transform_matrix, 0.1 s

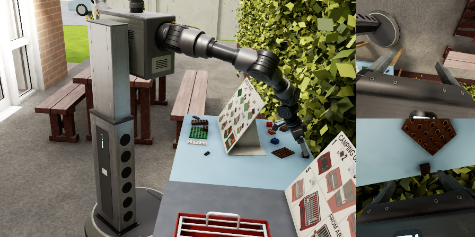R 434 -724 68, 29 -35 -89, 76 65 0, 109. L 370 400 396, 0 0 -100, 82 57 0, 110. Base. Camera -972 -1289 804, 66 64 -40, 71 -71 3
right matrix: -0.582 0.758 0.294 0.434 0.674 0.652 -0.346 -0.724 -0.454 -0.003 -0.891 0.068; gripper: 0.109
left matrix: -0.574 0.819 -0.002 0.370 0.819 0.574 -0.001 0.400 0.000 -0.002 -1.000 0.396; gripper: 0.110
base: 0.000 0.000 0.000

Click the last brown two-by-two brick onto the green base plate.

right matrix: -0.576 0.764 0.291 0.437 0.680 0.646 -0.348 -0.727 -0.454 -0.003 -0.891 0.061
left matrix: -0.575 0.818 -0.002 0.370 0.819 0.575 -0.001 0.400 0.000 -0.002 -1.000 0.396
